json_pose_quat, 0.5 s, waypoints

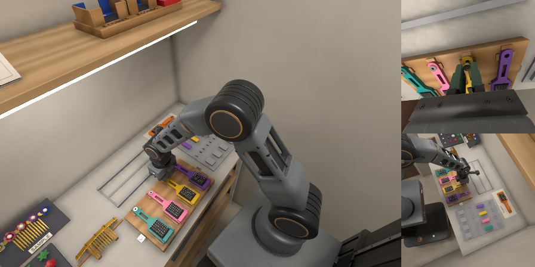R 477 120 67, 0 0 -100, 17 -99 0, 14. Base. Camera 89 321 759, 47 -49 -73, -71 -70 1
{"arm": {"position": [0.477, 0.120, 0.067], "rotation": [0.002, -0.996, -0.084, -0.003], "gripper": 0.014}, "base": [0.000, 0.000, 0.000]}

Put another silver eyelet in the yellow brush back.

{"arm": {"position": [0.476, 0.120, 0.060], "gripper": 0.000}, "base": [0.000, 0.000, -0.001]}
